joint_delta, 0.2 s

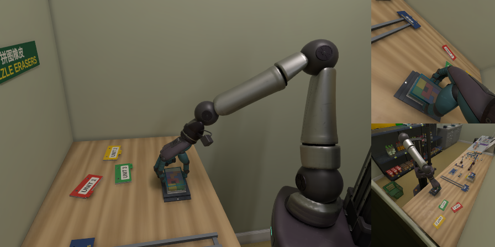R joints 63 24 74 116 -15 27 -19, 481 62 41, -4 -3 -100, 83 55 -5, 55, tips 15 9 124, 24 79 126, 6 79 125, -10 43 56, -22 41 51. Torso joints 546. Base. Camera 227 640 512, 32 -85 -41, -93 -37 4

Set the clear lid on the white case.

R478499480499492499510485t501516499i500493499m500492499r499500501l501500501 B500500500
